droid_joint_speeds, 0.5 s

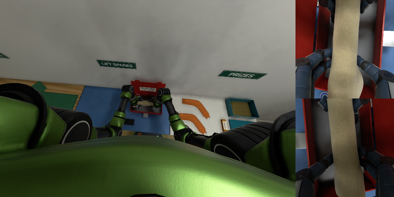R joints -21 0 85 26 -104 13, 418 3 117, 23 37 -90, 97 0 24, 37, tips 0 -26 145, 12 29 147, -12 27 147. L joints -4 -3 89 20 -111 -3, 417 113 117, 22 -38 -90, -97 1 -24, 36, tips 0 26 145, 12 -29 147, -12 -25 146. Torso joints 833. Base. Camera 91 13 1014, 39 3 -92, 10 -100 0

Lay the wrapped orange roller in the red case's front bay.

[-0.01, 0.01, -0.01, 0.00, 0.00, 0.01, 0.83, 0.000, 0.000, 0.000, 0.000, 0.000, 0.000, 0.000, 0.000, 0.000, 0.02, 0.00, 0.00, 0.00, 0.00, -0.02, 0.83, 0.000, 0.000, 0.000, 0.000, 0.000, 0.000, 0.000, 0.000, 0.000, 0.000, 0.000, -0.001, -0.001]
